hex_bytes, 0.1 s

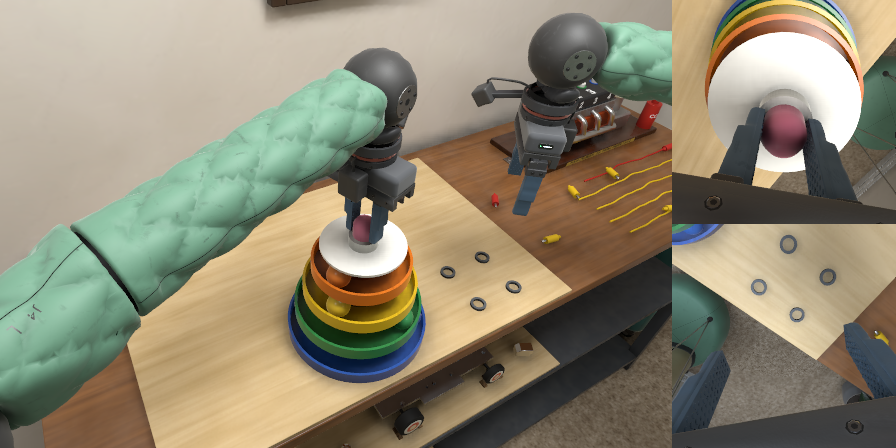R 288 443 585, 0 100 0, 19 0 98, 90. L 52 459 505, 0 100 0, 75 1 -66, 31. Camera 686, 2 67 74, 100 -3 0

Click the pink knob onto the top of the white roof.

8008008008008008002EA800800800800800800957
